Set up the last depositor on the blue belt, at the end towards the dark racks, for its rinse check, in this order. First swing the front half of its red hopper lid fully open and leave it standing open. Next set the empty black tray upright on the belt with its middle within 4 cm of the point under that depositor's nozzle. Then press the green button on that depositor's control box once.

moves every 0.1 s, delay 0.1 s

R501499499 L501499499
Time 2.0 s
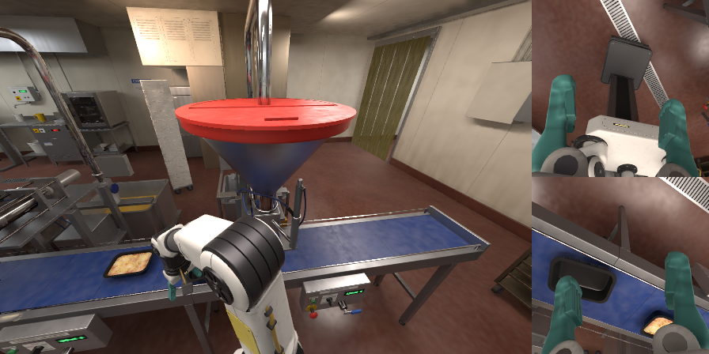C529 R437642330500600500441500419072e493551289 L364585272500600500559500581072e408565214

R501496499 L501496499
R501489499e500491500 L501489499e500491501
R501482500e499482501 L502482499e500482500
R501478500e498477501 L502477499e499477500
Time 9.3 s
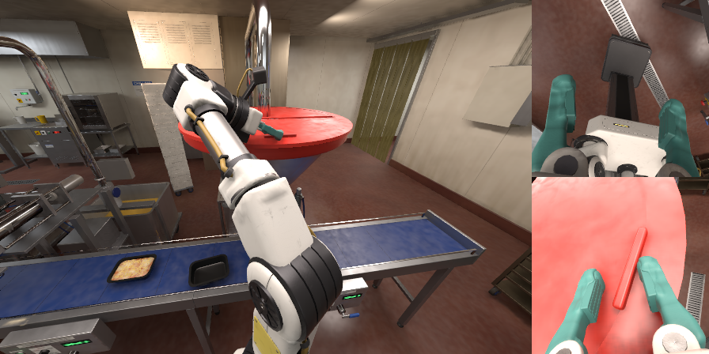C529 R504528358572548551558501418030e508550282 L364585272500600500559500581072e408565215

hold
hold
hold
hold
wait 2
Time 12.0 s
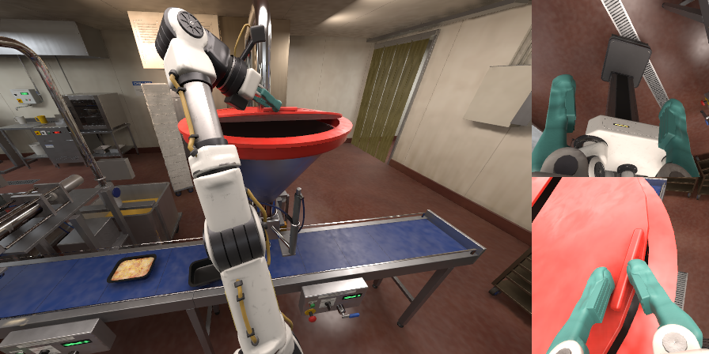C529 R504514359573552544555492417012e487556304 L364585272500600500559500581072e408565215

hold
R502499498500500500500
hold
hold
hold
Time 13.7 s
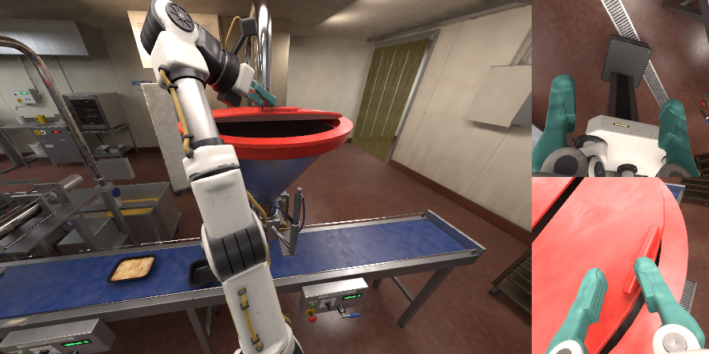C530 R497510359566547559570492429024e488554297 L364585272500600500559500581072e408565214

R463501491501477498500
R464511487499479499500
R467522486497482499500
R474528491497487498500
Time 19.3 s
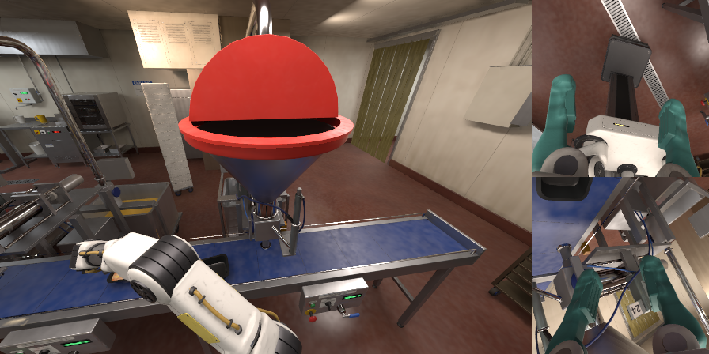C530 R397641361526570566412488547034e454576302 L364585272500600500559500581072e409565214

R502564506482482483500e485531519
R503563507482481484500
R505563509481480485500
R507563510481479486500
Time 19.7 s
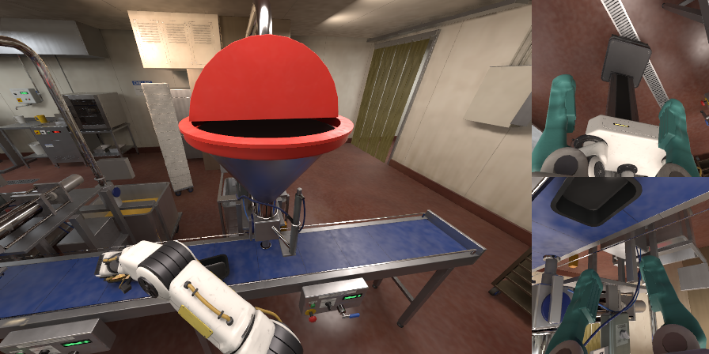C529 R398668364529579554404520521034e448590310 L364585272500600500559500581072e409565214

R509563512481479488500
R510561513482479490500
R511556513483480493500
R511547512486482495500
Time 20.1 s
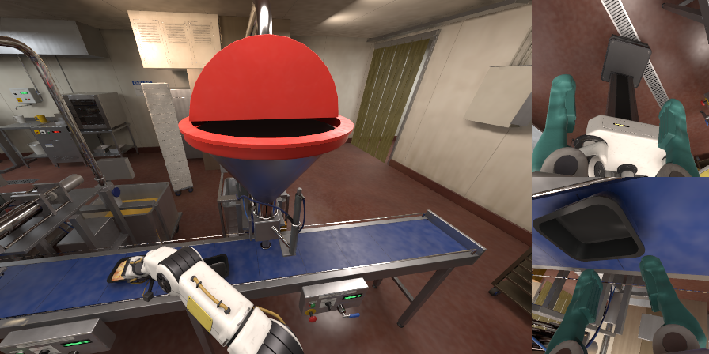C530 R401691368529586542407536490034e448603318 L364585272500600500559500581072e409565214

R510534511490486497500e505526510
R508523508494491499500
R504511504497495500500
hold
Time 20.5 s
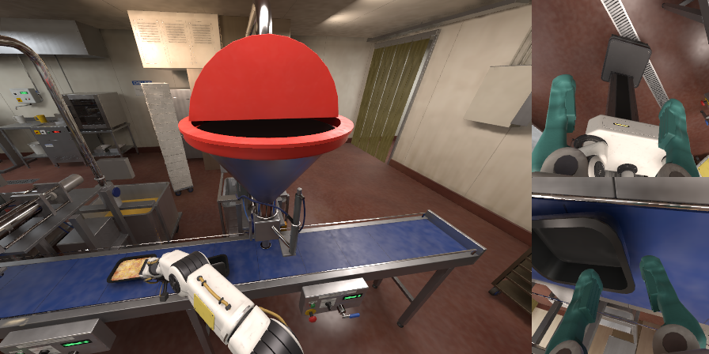C530 R404705372526590535413538468034e449615323 L365585272500600500559500581072e409565214

R501499500
hold
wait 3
R502498499
R502497499
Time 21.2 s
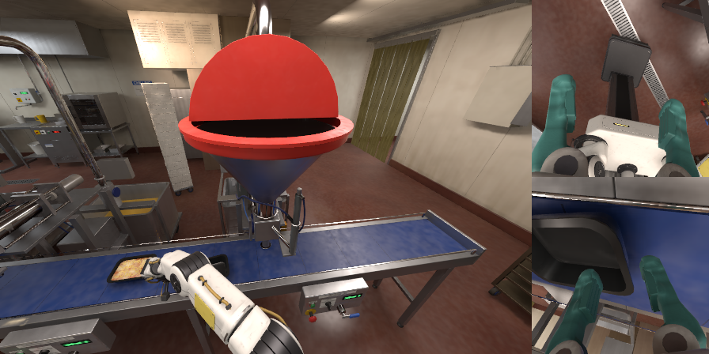C530 R404705373526590535413538468034e449615323 L364585272500600500559500581072e409565214

R502498499
hold
hold
R504508504500501500500
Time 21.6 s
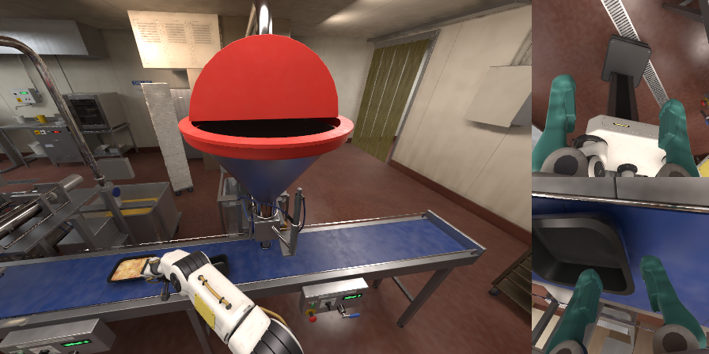C530 R404704373526590535413538468034e450614323 L364585272500600500559500581072e409565214

R507518509500502500500
R510526512500502500500
R510529513
R509525511
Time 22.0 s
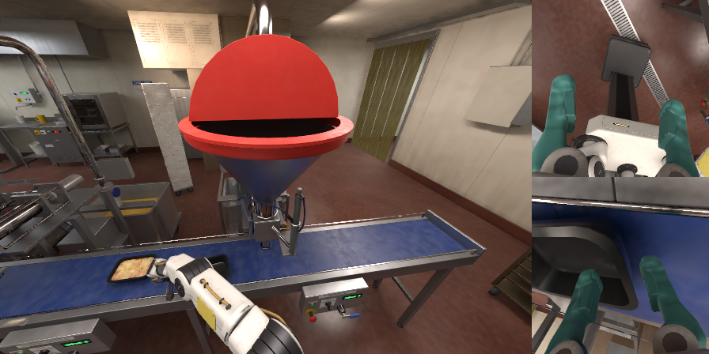C530 R407712376527590534412538470034e450622324 L364585272500600500559500581072e409565214

R507517507
R505508502
hold
hold
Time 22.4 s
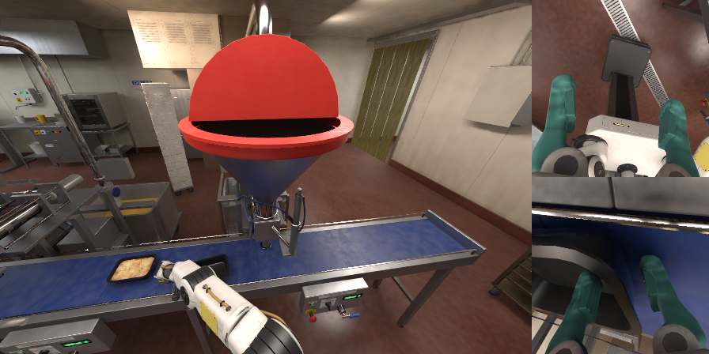C530 R409719379527590534412538470034e452632324 L365585272500600500559500581072e409565214

hold
hold
R501498499500501501466
hold
R501499499500500500500
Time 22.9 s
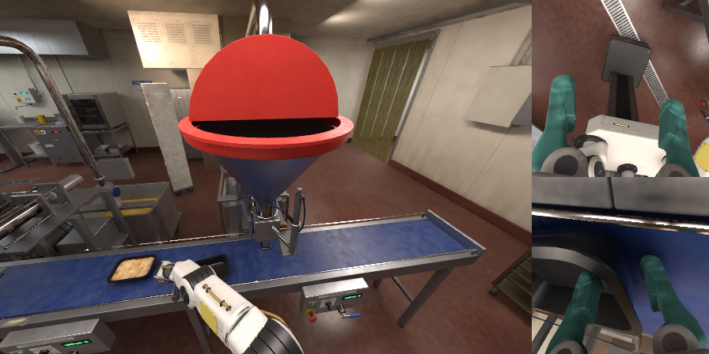C530 R409719379527590534412537471034e452632324 L364585272500600500559500581072e409565214

R502499499
hold
hold
hold
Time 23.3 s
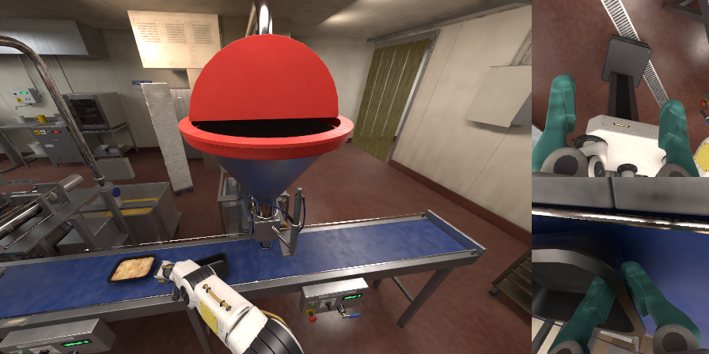C530 R409719379527590534412537471002e452632324 L364585272500600500559500581072e409565214

hold
R501497499
R501493499
R502490499
R502488499
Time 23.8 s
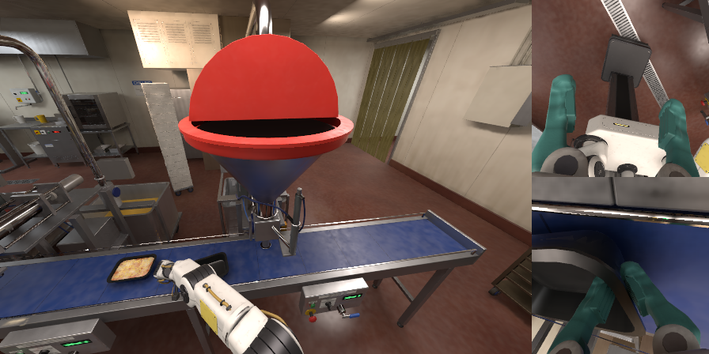C530 R409718379527590534412537470002e452631324 L364585272500600500559500581072e409565214

R502491498
hold
R501498499
hold
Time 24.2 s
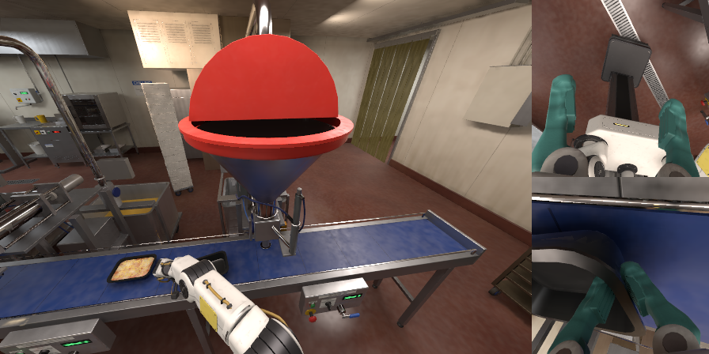C530 R409715379527590534412537470002e452627325 L364585272500600500559500581072e409565214

R501498499
hold
hold
R510499502500499500500
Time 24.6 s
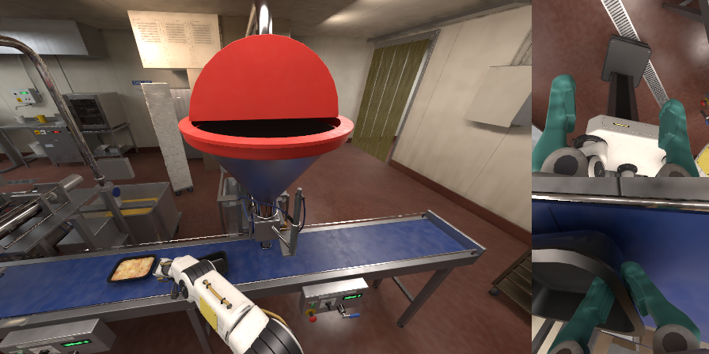C530 R409715379527590534412537470002e452627325 L364585272500600500559500581072e409565214

R521499505500498500500
R534499508500496500500e509470513
R542498510500495500500e513468513
R546498511500495500500e513471511
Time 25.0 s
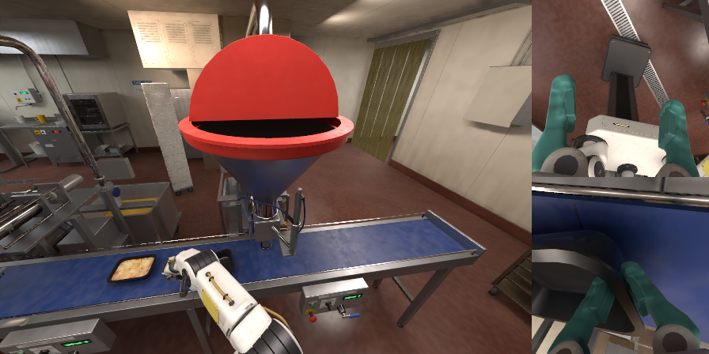C530 R420715383525590536414537466002e455615330 L365585272500600500559500581072e409565214

R547498511500495500500e516476512
R546498511500495500500e517481512
R546499511500495499500e516484509
R546499512500495499500e513487507
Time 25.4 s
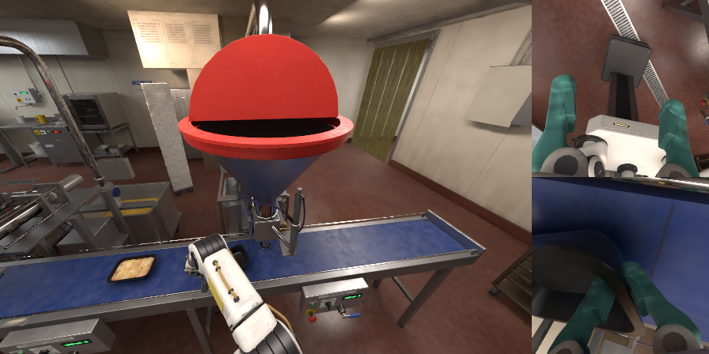C530 R439715388522590538416537460002e462605334 L364585272500600500559500581072e408565214

R546499512500495500500
R546499511500495500500
R546499511500495500500
R546499512500495499500
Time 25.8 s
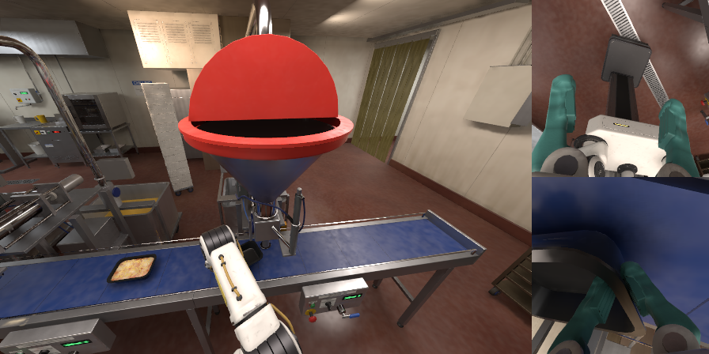C530 R457715393519590539420537453002e468601337 L364585272500600500559500581072e408565214

R546500512500495499500
R545502511500496500500
R543504511500497500500
R534506510500498500500e508508506
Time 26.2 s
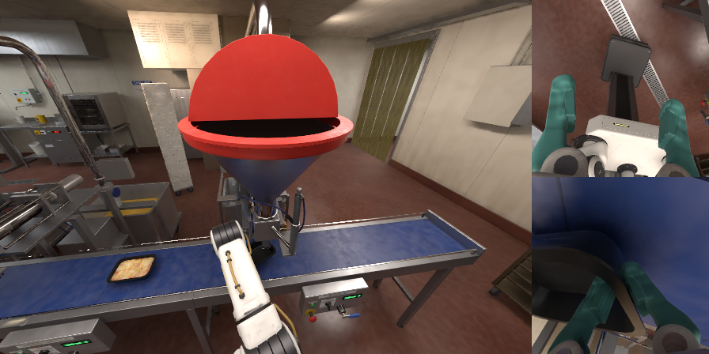C530 R476716399517590540423537448002e474601341 L364585272500600500559500581072e408565214

R525507508e504511505
R516505505e502508503
R510503502e503506503
R505501501e501503501
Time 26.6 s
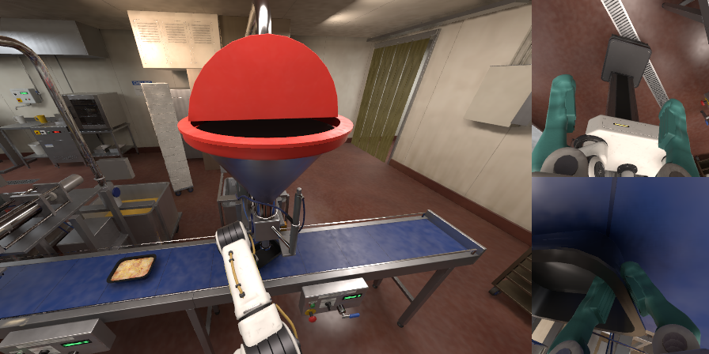C530 R483719401517590540423537448002e476604342 L364585272500600500559500581072e408565214

Re501502501
hold
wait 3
R500499498500500500526
hold
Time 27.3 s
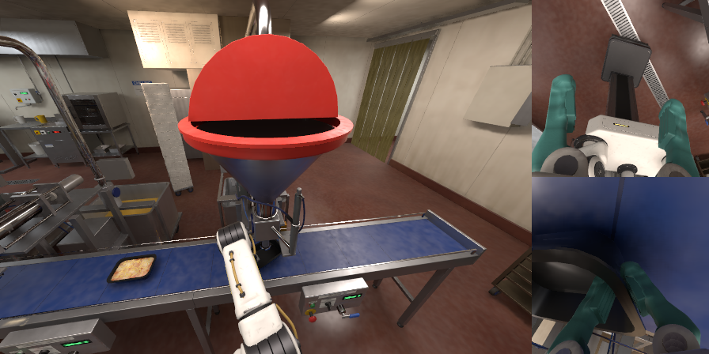C530 R484719402517590540423537448002e476604342 L364585272500600500559500581072e408565214

hold
hold
hold
R501499499
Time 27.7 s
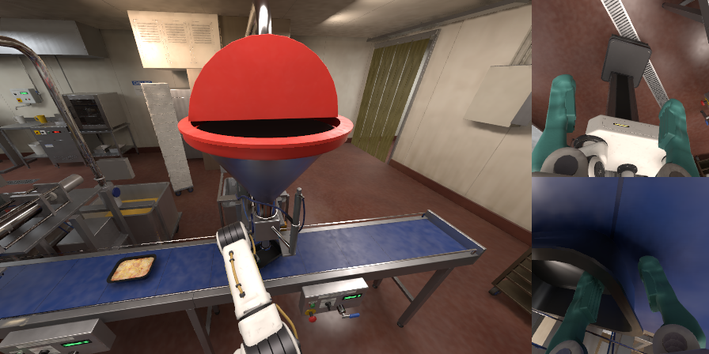C530 R484719402517590540423537448032e476604342 L364585272500600500559500581072e408565214

R500496497
R498489494
R496479491
R496471486
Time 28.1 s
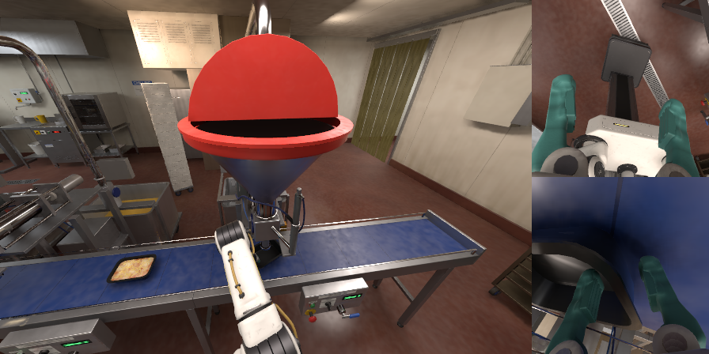C530 R483715400517590540423537448032e474600340 L364585272500600500559500581072e408565214

R498470483500497496500
R502476480499493490500
R511480476498488482500
R523480471498486477500
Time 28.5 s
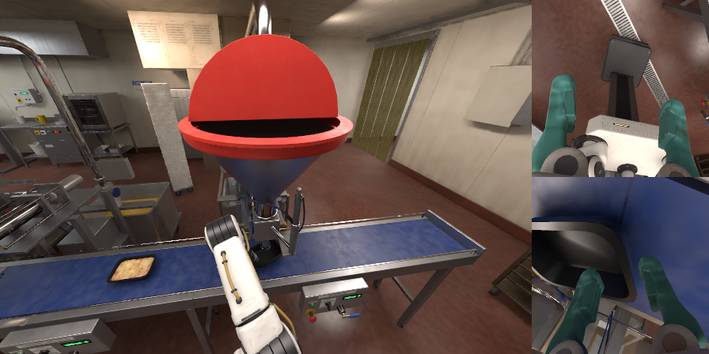C530 R484705393524588541434546440032e470590334 L364585272500600500559500581072e408565214

R537483466497486475500e473494477
R550491462495489475500e475504482
R559503461493493477500e483515494
R562513463494496480500e495522508
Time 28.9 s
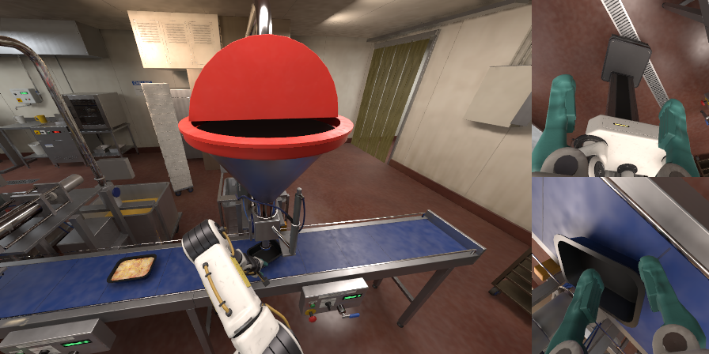C529 R502701379545579542463559428032e461590327 L364585272500600500559500581072e408565214

R561521466495497484500e507527520
R557526468497497487500e517530527
R552529471498496491500e526533530
R549530472499494495500
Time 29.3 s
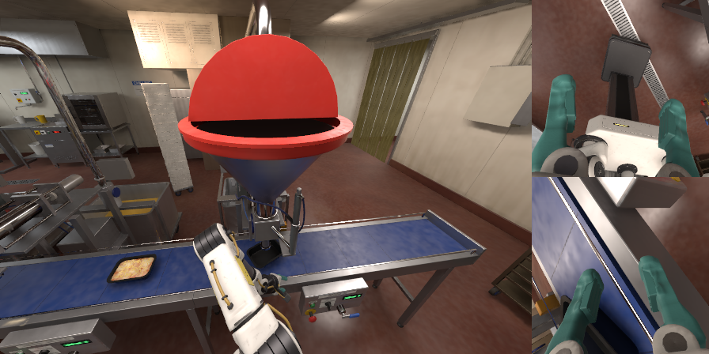C530 R525711366558571541478561424032e467602337 L364585272500600500559500581072e408565214

R547532472501492498500
R546534472503490501500
R544537474506488504500
R540538478510485507500e553560509
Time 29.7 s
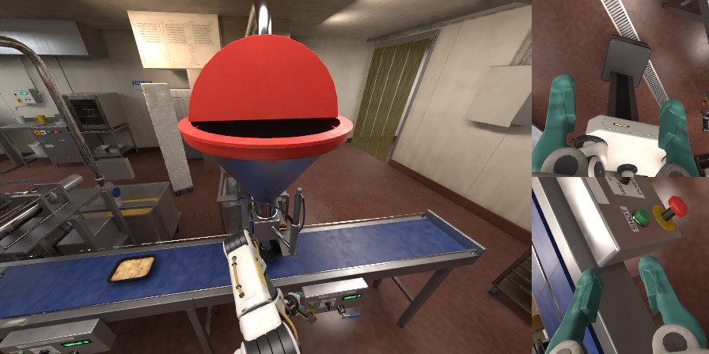C530 R544726356552569551488564424032e484622347 L364585272500600500559500581072e408565214

R533537483513483509500
R525535489517481511500
R516528496519481510500
R508520502518482509500
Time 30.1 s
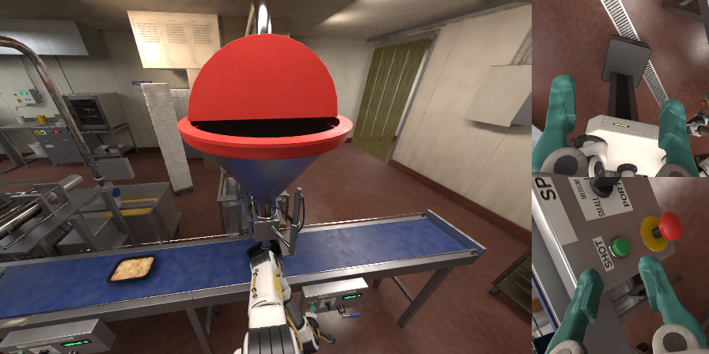C530 R555740352527561575496578438032e502647343 L364585272500600500559500581072e407565214

R503511505516485507500
R501505506512489504500
R500501505508494502500
R500499503504497501500
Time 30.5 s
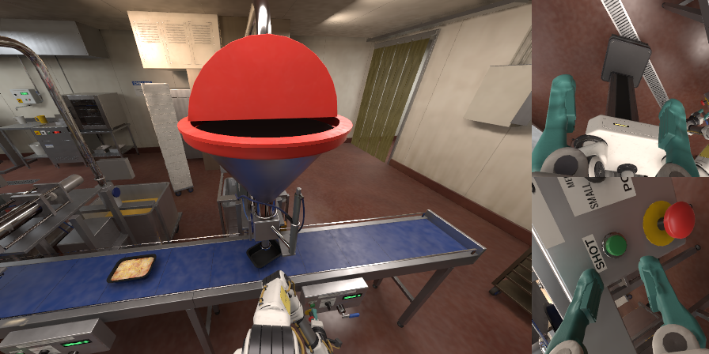C530 R555744354510549587498587451032e509657337 L364585272500600500559500581072e407565215

R501499500
hold
hold
R502502502500500500468
R504505505
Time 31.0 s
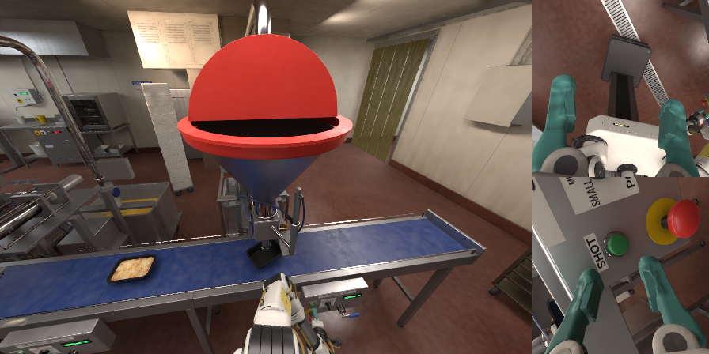C530 R556744355509547588498588453032e510659336 L364585272500600500559500581072e408565214

R506508508
R507510509
R506510509
R506509508
